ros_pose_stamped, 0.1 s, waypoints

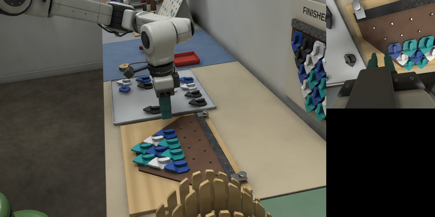R 738 -139 869, 1 0 -100, -4 -100 0, 23. Base. Camera 627 -958 1334, 11 87 -48, 98 -18 -10
pose: {position: {x: 0.7382, y: -0.1385, z: 0.8692}, orientation: {x: -1.000, y: 0.018, z: -0.003, w: 0.001}}
gripper: {position: 0.0228}
base: {forward: 0.0000, left: 0.0000, turn_left: 0.000}

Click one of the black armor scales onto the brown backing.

pose: {position: {x: 0.7279, y: -0.0552, z: 0.8646}, orientation: {x: -0.999, y: 0.051, z: -0.004, w: 0.001}}
base: {forward: -0.0005, left: 0.0000, turn_left: 0.001}
